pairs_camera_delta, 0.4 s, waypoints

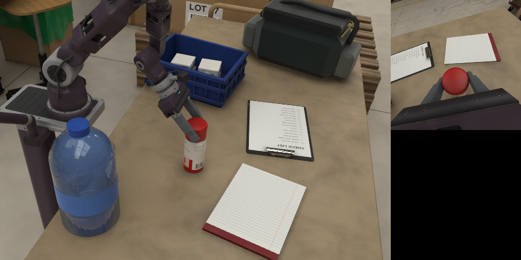R 7 0 1211, 55 74 37, -28 59 -76, 65. Camera 905, 6 -78 -62

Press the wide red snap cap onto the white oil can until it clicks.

position x=+0 y=-1 z=-1 grip=+28
